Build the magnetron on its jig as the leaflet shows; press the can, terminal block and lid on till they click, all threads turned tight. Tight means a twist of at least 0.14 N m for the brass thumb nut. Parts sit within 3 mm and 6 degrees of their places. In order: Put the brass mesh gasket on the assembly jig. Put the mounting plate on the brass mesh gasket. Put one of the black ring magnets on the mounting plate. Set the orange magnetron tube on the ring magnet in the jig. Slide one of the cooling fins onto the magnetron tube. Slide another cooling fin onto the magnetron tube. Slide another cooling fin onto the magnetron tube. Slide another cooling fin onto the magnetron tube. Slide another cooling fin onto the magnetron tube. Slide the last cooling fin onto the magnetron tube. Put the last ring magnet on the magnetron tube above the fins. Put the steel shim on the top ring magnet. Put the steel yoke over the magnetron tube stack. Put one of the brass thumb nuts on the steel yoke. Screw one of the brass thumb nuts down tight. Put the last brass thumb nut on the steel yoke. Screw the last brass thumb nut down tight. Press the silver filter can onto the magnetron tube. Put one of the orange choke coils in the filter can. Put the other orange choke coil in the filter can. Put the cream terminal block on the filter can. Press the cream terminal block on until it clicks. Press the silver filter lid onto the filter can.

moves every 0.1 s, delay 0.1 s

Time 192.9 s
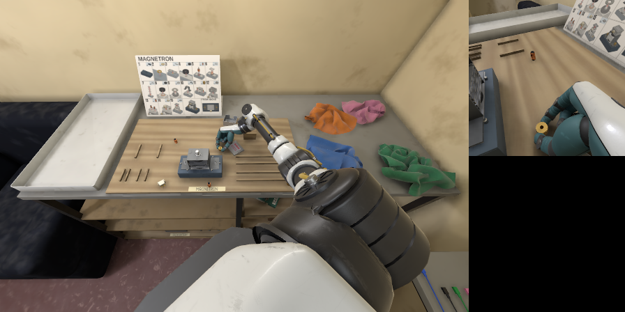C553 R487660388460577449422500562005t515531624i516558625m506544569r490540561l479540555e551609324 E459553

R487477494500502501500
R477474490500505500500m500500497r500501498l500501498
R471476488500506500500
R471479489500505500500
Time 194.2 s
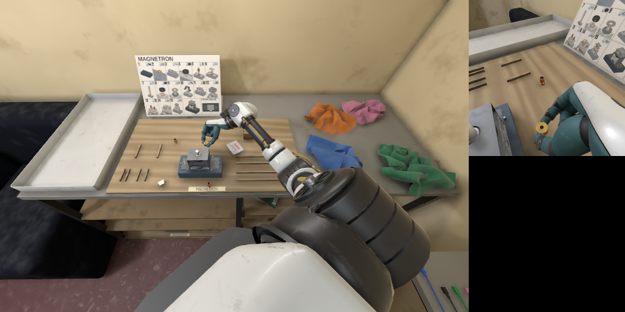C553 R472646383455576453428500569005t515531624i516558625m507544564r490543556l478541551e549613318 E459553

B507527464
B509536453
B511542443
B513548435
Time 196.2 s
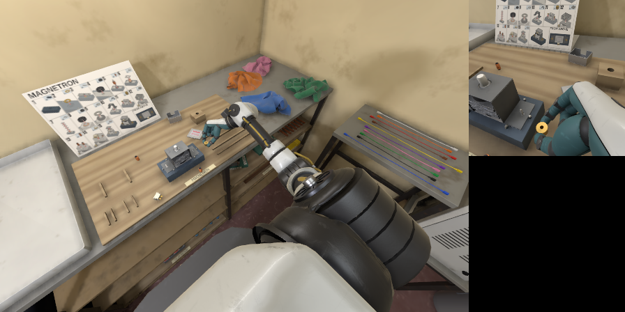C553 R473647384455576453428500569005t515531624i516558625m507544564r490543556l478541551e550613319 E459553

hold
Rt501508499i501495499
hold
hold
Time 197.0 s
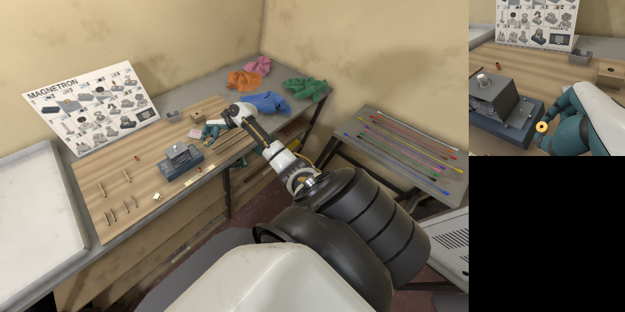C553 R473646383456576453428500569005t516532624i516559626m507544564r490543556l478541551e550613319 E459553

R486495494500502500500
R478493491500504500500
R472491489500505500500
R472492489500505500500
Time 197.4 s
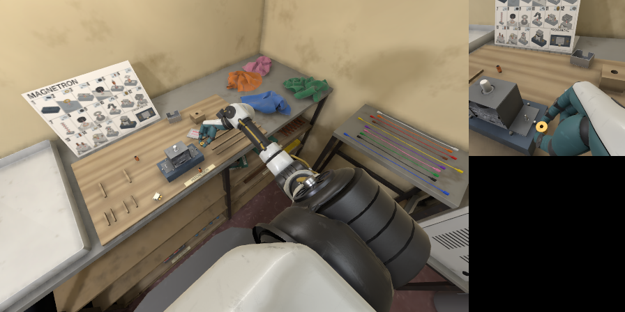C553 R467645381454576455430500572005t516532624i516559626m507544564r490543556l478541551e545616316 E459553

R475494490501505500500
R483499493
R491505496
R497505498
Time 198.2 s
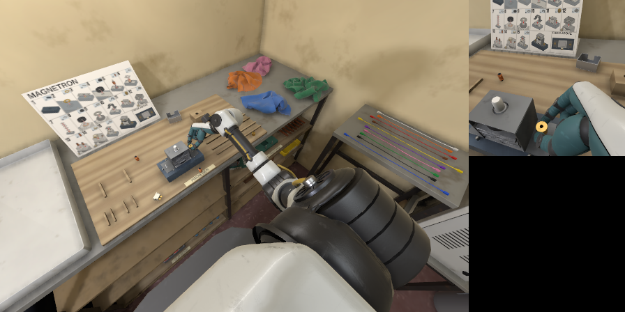C553 R458646379451577458434500575005t516532624i516559626m507544564r490543556l478541551e539620312 E459553

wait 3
R501498498501501501500
Rt499507498m500501499
R501499498501500501500
R500498499501500501500
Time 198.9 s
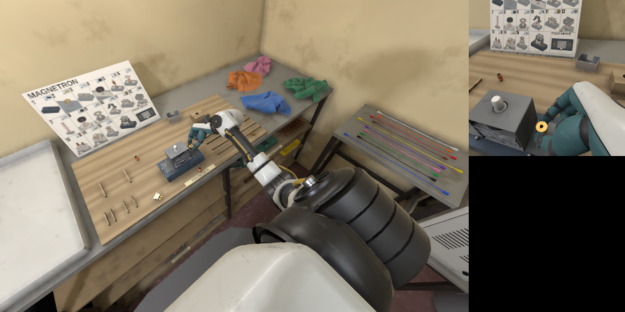C553 R458646379450576459435499576005t516532624i516559626m507545564r490543556l478541551e540620312 E459553

R500499499501500501500
R500499499501500501500
R500499498501500501500
R500499498501500501500
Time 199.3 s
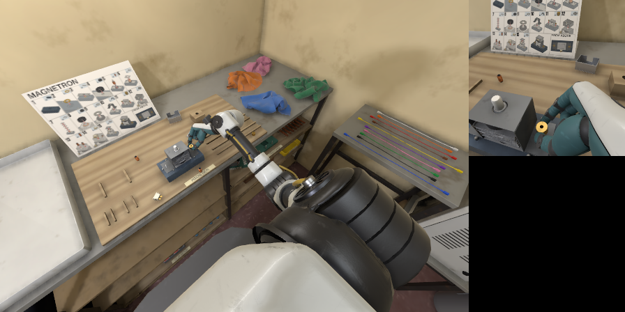C553 R458646379449576460435497576005t515532624i516559626m507545563r490543556l478541551e541620311 E459553

R500498498501500501500
R500498499501500501500
R500498499501500501500
hold
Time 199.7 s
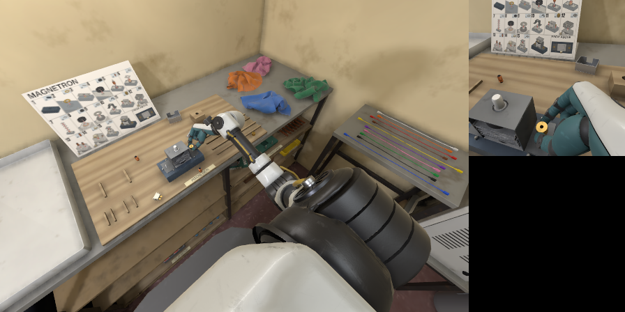C553 R458646379448576461435495576005t515532624i516559626m507545563r490543556l478541551e541620311 E459553

R500499499
R500500499501500500500
R500502499
R500504498
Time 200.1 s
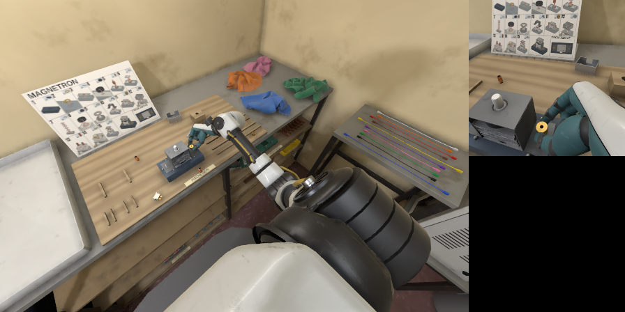C553 R458646379448576461435494576005t515532624i516559626m507545563r490543556l478541551e541620311 E459553

R500507498
R500509498
R500507499
hold
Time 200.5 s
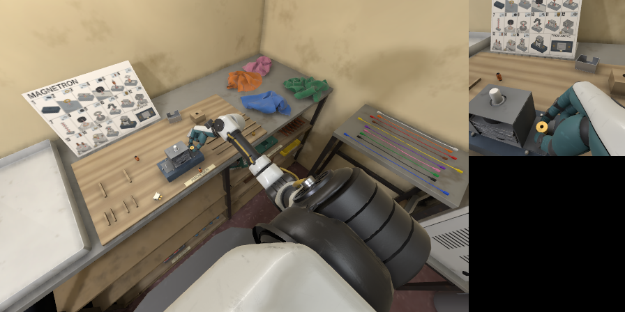C553 R458650379448576461435494576005t515532624i516559626m507545563r490543556l478541551e541621310 E459553

Rt500508498i501491497
Rt501510497i502489496
Rt501511497i502487496
Rt500506498i501494498
Rt499500500i499500500
Rt500497500i500502500
Rt500495500i500504500
Rt500495500i500504500
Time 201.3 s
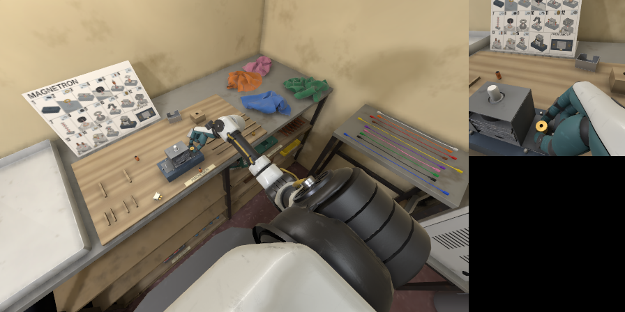C553 R459650379448576461435494576007t516531624i516561626m507545563r490543556l478541551e541621310 E459553

Rt500498500
Ri499504500m500500502r500499502l500499501
hold
R497498497499500499500i499501499m500499505
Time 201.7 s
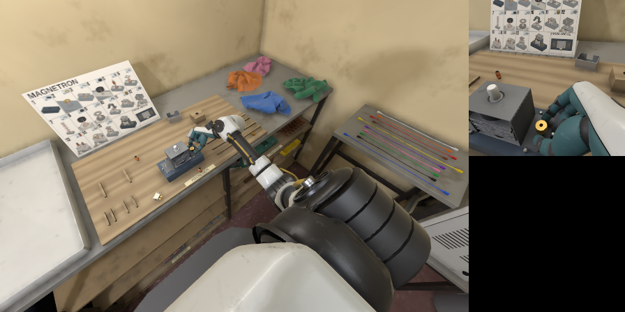C553 R459650379448576461435494576012t516528624i515565626m507545564r490542557l478541552e541621310 E459553

R493497493496500497500m500500504r500500502l501499505
R493497489496500496500t499500500m500499506r500497504l501499505
R499497486m500499505r500498506
R507498491r500499505
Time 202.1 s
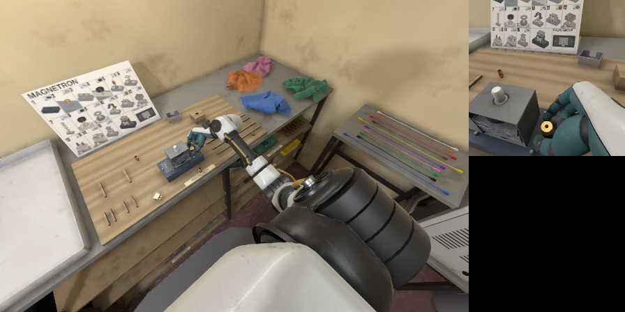C553 R457650376451576458435499576012t515528624i515566625m507544570r490540561l479539556e539622309 E459553

R513498502i500499500l500500502
R516499508m499500502r500500502
R519499505
R510500510i500493499r500500501
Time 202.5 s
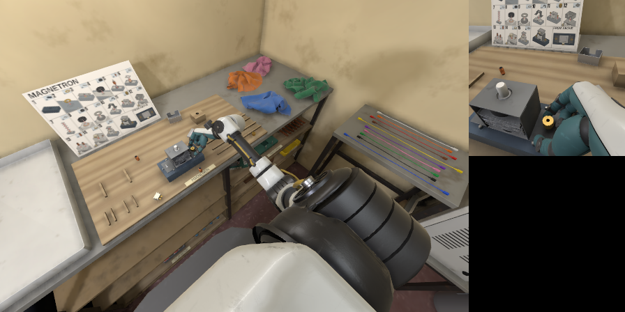C553 R462650377451577458435499576014t515528624i515572626m506543573r490540565l478539559e545620310 E459553

R490499523i501491498l501500501
R477497522i501493499
R482497504500500500500i500499500
R489499488i500501500
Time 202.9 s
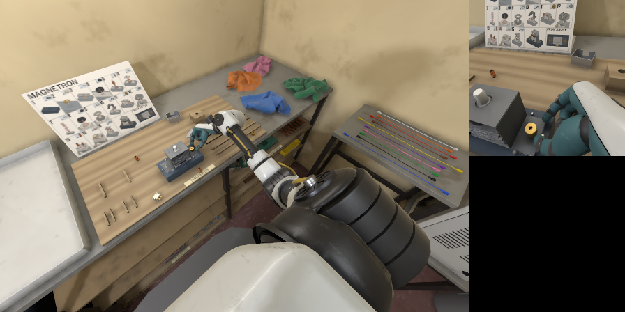C553 R458650383451576458435500576011t514527624i516564625m506543574r490540566l479539559e536618315 E459553

R489499483
R491499480t505502501
R501500475t507503501
R511499482t506505500
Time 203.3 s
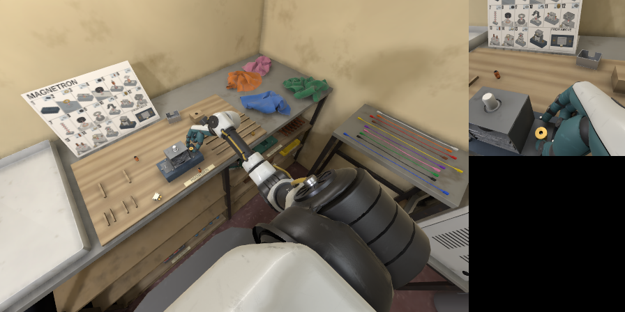C553 R455650378451576458435500576013t514526625i516565625m506543574r490540566l479539559e536621310 E459553

R517499498t501501500
R518498507t499500500
R520499505i499499500
R511499510
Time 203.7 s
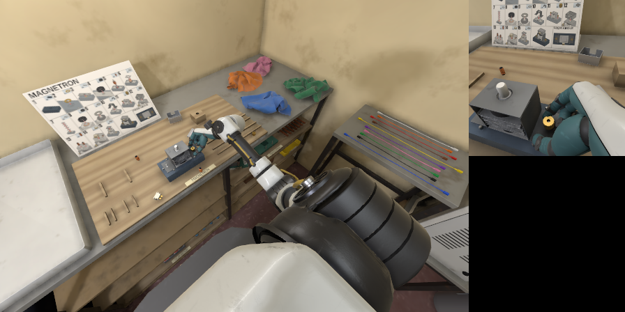C553 R461650377451576458435499576014t516529625i515572626m506543574r490540566l479539560e545621310 E459553

R490499524i500491499
R477498523i500493499
R481498504i500498500
R490499487
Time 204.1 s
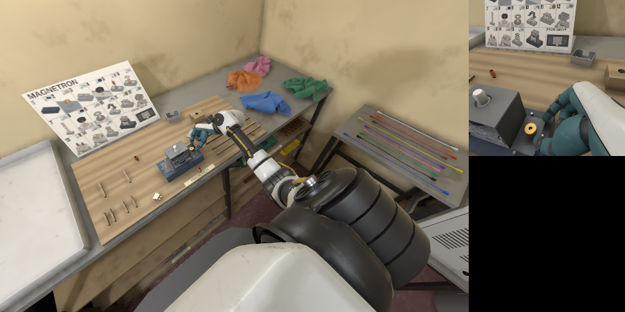C553 R458650384451576458435500576011t514528625i515564625m506543574r490540566l479539560e536618315 E459553

R489498482i500501500
R491499479t505500500
R500500475t508501500
R510500482t508504499
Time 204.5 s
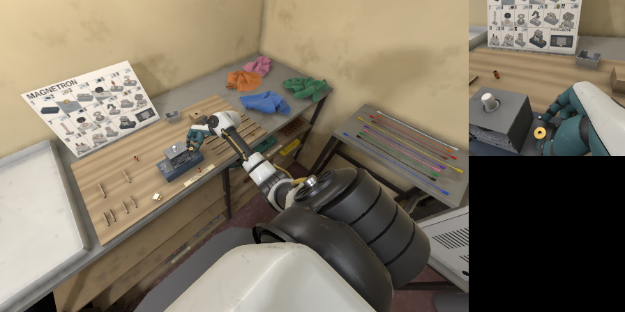C553 R455650377451576458435500576013t513526625i515565625m506543574r490540566l479539560e536621309 E459553

R516499498t501501500
R518498507t499500500
R521499505
R511499510i500495499
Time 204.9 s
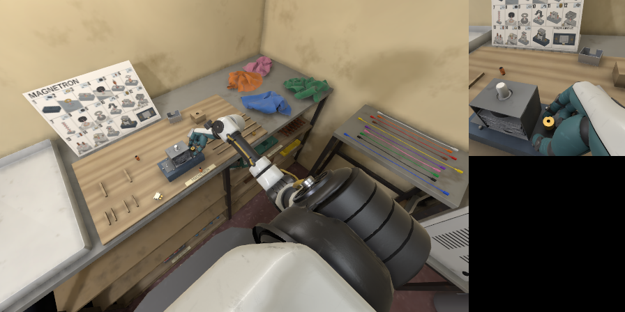C553 R462650377451576458435499576014t516528624i515571626m506543574r490540566l479539560e545620310 E459553

R490499523i500491499
R477497523
R481498504i500499500
R489499487
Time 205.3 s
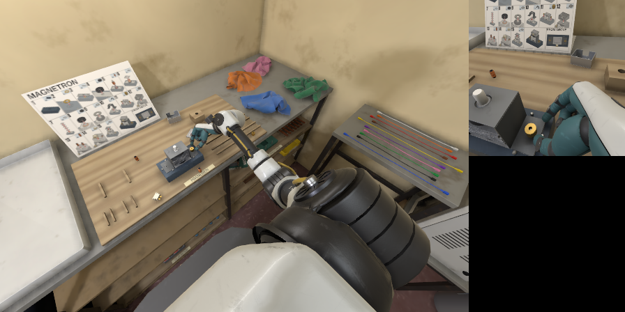C553 R458650384451576458435500576011t515528624i515564625m506543574r490540566l479539560e536618315 E459553

R489499482i500501500
R491499479
R501500475t508502501
R511499482
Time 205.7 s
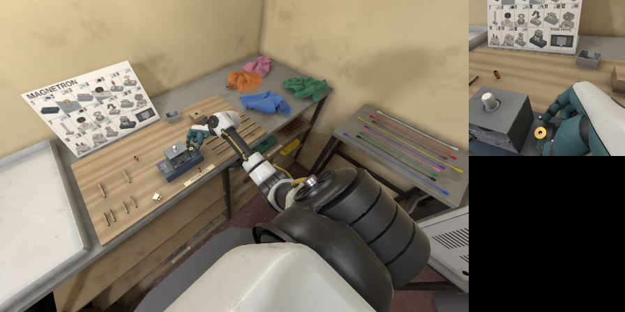C553 R455650377451576458435500576013t513526624i515565625m506543574r490540566l479539560e536621310 E459553

R517499498t501501500
R518498507t499500500
R520499505
R511499510i500494499
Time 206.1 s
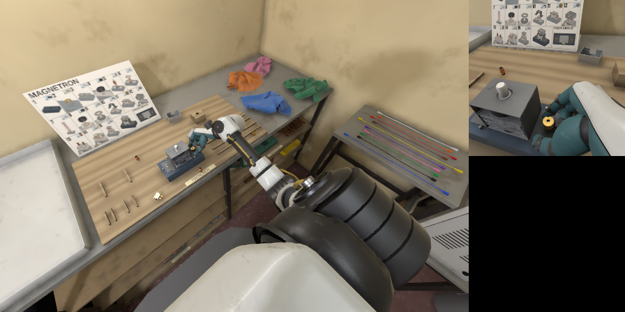C553 R462650377451576458435499576014t516528624i515572627m506543574r490540566l479539560e545620310 E459553

R490499524i500491498
R477498523i500493499
R481498504i500499500
R489499487i500501500
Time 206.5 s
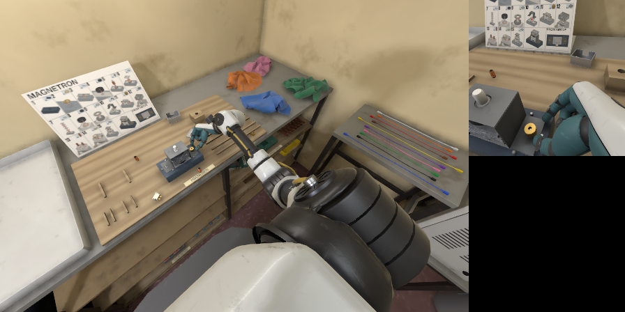C553 R458650384451576458435500576011t515528625i515564625m506543574r490540566l479539560e536618315 E459553

R489498482
R491499479
R501500475t508501500
R511500482t507504500
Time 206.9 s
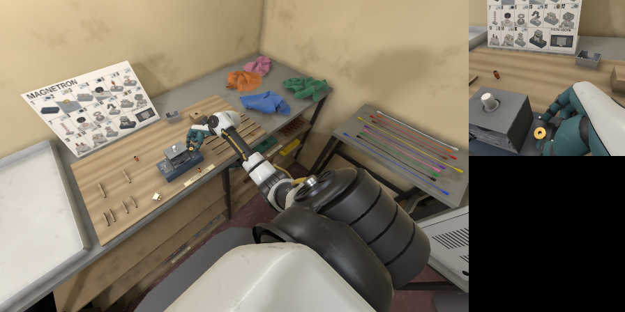C553 R455650378451576458435500576013t513526625i515565625m506543574r490540566l479539560e536621310 E459553

R517499497t502501500
R518498507t499500500
R521499506
R519499501i499494499
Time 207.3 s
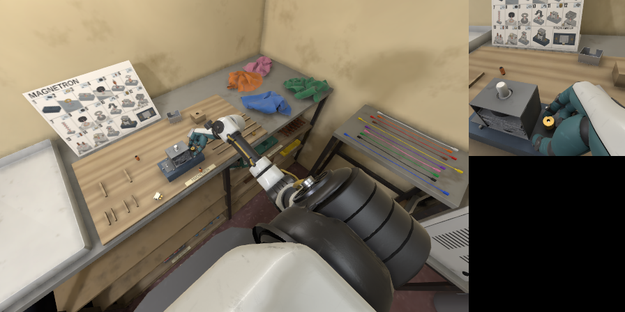C553 R462650377451576458435499576014t516528624i515572626m506543574r490540566l479539560e545620311 E459553

Ri500491499
R503498496i500493499
Ri500496499
Ri500501500
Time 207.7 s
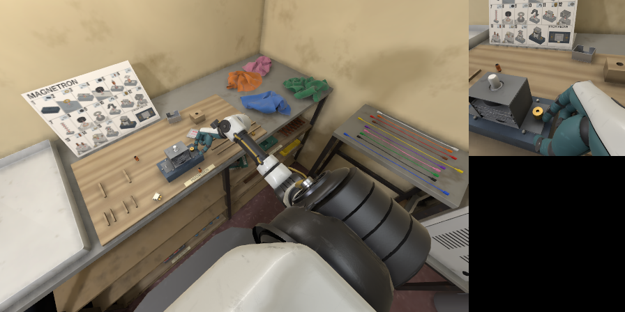C553 R465650376451576458435500576010t515528624i515564625m506543574r490540566l479539560e547620310 E459553

hold
hold
R500498500
R500498500
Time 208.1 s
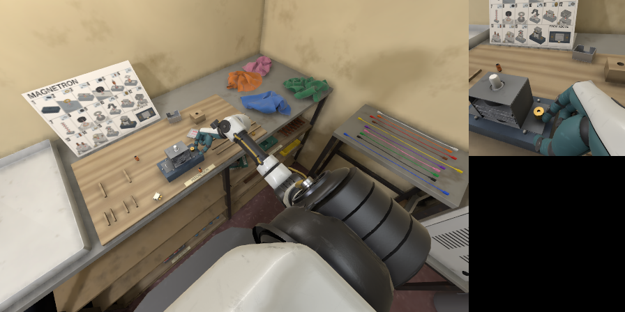C553 R465650376451576458435500576011t515528624i515565625m506543574r490540566l479539560e547620310 E459553

hold
R499499499
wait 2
R485499516
R473499529
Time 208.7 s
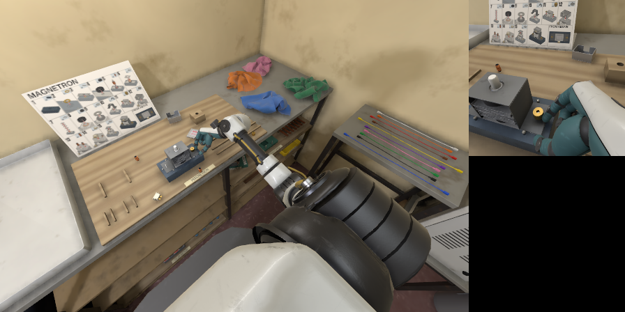C553 R465650377451576458435500576011t515528624i515565625m506543574r490540566l479539560e544620312 E459553

R475499519
R487499496
R491499483
R489499480
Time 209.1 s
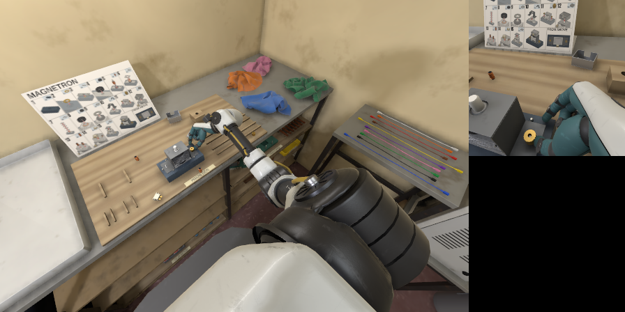C553 R458650382451577458435500576010t512529624i515565625m506543574r490540566l479539560e536619313 E459553

R495500476t506499501
R504501474t510500501
R512500488t506502501
R517499503t501501500
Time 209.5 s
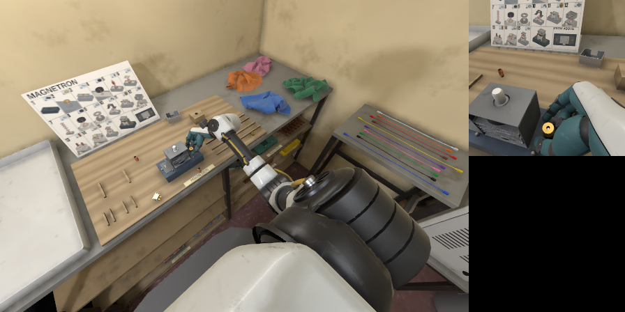C553 R457650375451577458435500576011t516528624i515565625m506543574r490540566l479539560e540622309 E459553

R520499507t498500500
R519500506
R501499516i500493499
R481498526i500492499
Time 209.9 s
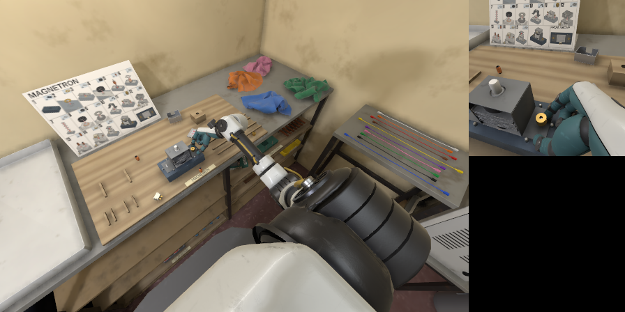C553 R464651378451576458435500576012t515528624i515568626m506543574r490540566l479539560e544620312 E459553

R477497515i500497499
R486498494i499500500
R490499483i500501500
R488499481
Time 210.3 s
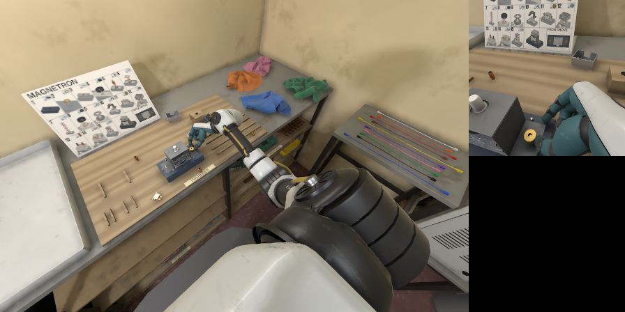C553 R457650382451577458435500576009t511529624i515564625m506543574r490540566l479539560e536619313 E459553

R496501477t507498501i500501500
R505502473t511498502
R511502485t512500501
R516498503t502500500
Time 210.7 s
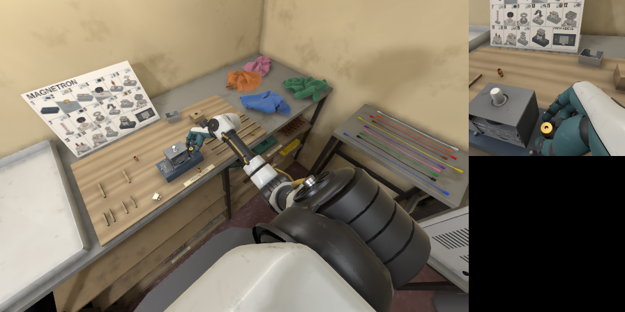C553 R457650375451577458435500576011t516528624i515565625m506543574r490540566l479539560e540622308 E459553

R519499507t499499500
R519499506t497500500
R502500516i500494499
R482498527i500492499
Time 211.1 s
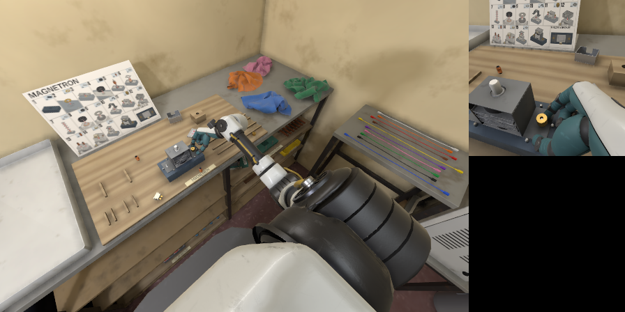C553 R464650378451576458435500576013t516528624i515569626m506543574r490540566l479539560e544620312 E459553

R477497516
R486498495i500499500
R490499483i500501500
R488499480
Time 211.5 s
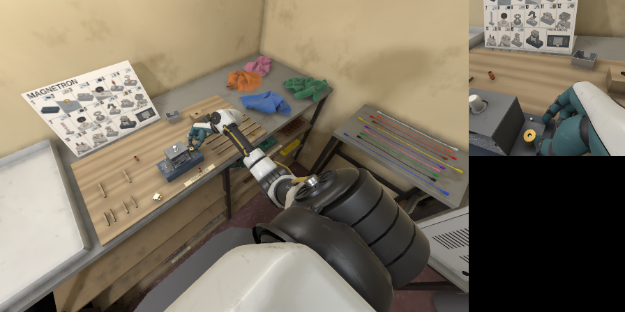C553 R458650382451577458435500576010t512529624i515564625m506543574r490540566l479539560e536619313 E459553

R495500476t506499501
R505502474t510499501
R512501487t509502500
R516499503t501501500
